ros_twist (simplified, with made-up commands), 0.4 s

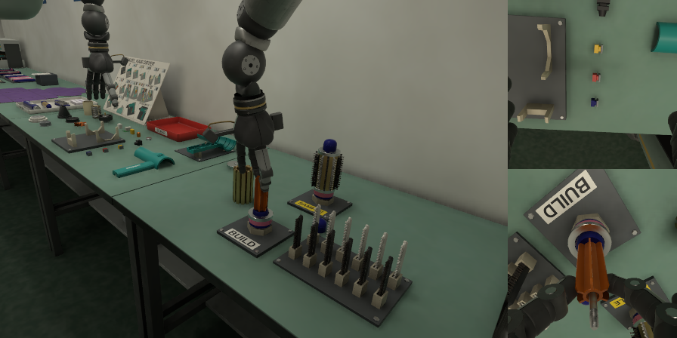R 414 -279 127, 18 -8 -98, 50 87 2, 17, tips 0 -19 144, 23 78 145, 0 16 146, -23 78 145. L 401 437 182, 0 0 -100, 0 -100 0, 126, tips 0 76 145, 23 -74 147, 0 -74 147, -23 -74 147. Base. Camera -48 -697 404, 67 64 -38, 70 -71 4

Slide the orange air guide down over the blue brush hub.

right_twist: {linear: {x: 0.000, y: 0.000, z: 0.060}, angular: {x: 0.00, y: 0.00, z: 0.00}}
right_gripper: {position: 0.040}
right_thumb: {thumb_x: 0.000, thumb_y: -0.027, thumb_z: 0.000}
right_index: {index_x: 0.000, index_y: 0.043, index_z: -0.026}
right_middle: {middle_x: 0.000, middle_y: 0.030, middle_z: 0.000}
right_ring: {ring_x: 0.000, ring_y: 0.035, ring_z: -0.020}
left_twist: {linear: {x: 0.000, y: 0.000, z: 0.000}, angular: {x: 0.00, y: 0.00, z: 0.00}}
left_gripper: {position: 0.126}
left_thumb: {thumb_x: 0.000, thumb_y: 0.000, thumb_z: 0.000}
left_index: {index_x: 0.000, index_y: 0.000, index_z: 0.000}
left_middle: {middle_x: 0.000, middle_y: 0.000, middle_z: 0.000}
left_ring: {ring_x: 0.000, ring_y: 0.000, ring_z: 0.000}
cmd_vel: {linear: {x: 0.000, y: 0.000}, angular: {z: 0.000}}
